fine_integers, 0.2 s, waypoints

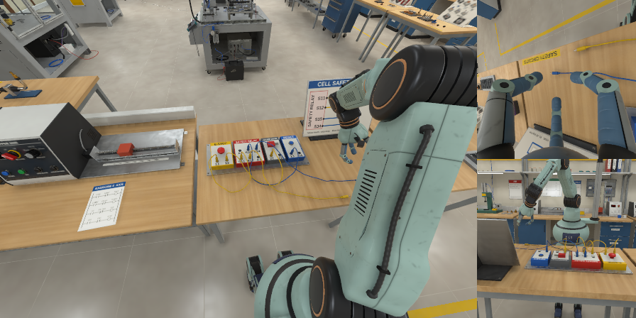R 362 -336 195, -44 -43 -79, 56 55 -62, 51, tips 0 -34 147, 29 17 147, -29 17 147. Base. Camera 45 200 716, 58 -8 -81, -14 -99 0
36242,-33584,19494,-10636,-25340,8735,5145,0,-3379,14708,2919,1676,14687,-2919,1690,14695,0,0,0

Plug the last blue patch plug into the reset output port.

34846,-37708,19029,-7483,-26711,10231,5359,0,-3396,14706,3011,1772,14687,-2976,1740,14692,1,-4,-1
